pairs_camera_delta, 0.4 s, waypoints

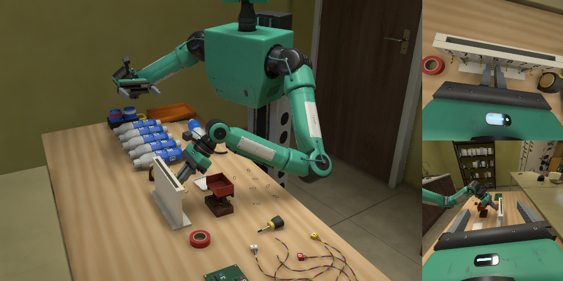R -248 -165 1511, 50 43 -75, -86 12 -50, 110. L -106 133 1346, -61 79 8, -41 -40 82, 9. Camera 814, -3 -90 -44

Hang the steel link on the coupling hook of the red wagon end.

R: position x=+0 y=+0 z=+0 rotation rx=+0.0 ry=+0.0 rz=+0.0 | L: position x=+14 y=-16 z=+1 grip=-2
